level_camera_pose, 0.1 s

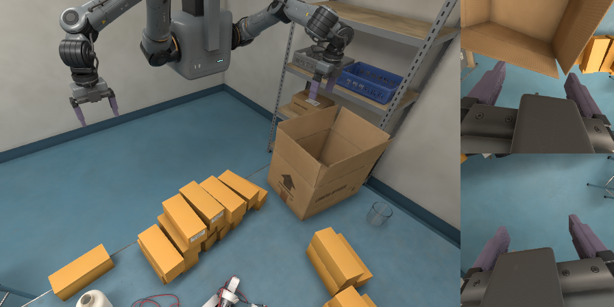R -412 479 701, 0 100 0, -78 0 -62, 94. L 373 441 875, 0 100 0, -78 0 -62, 94. Base. Camera 969, 3 66 75, 100 -5 0
R397620425500600500422500438094 L593610469500600500422500438094 B500500500

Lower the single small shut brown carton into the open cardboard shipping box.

B497494508
